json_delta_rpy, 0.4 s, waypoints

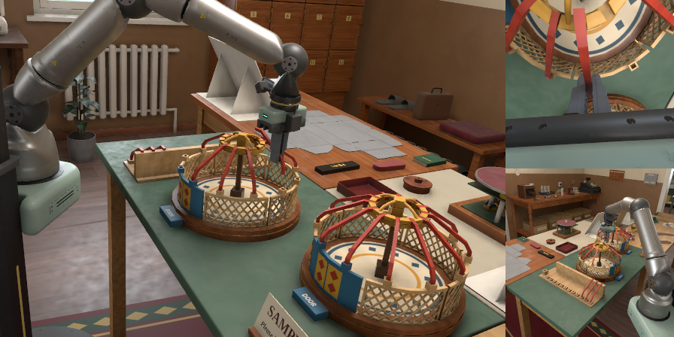R 110 -601 173, 0 1 -100, 80 -60 0, 6. Base. Camera -963 -712 596, 91 14 -39, 19 -98 10

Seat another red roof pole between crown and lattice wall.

{"arm": {"position": {"x": -2.6, "y": -4.6, "z": -28.9}, "rotation": {"roll": -0.5, "pitch": -0.1, "yaw": 2.1}, "grip": 0.00}, "base": {"forward": 0.1, "left": 0.0, "turn_left": 0.0}}
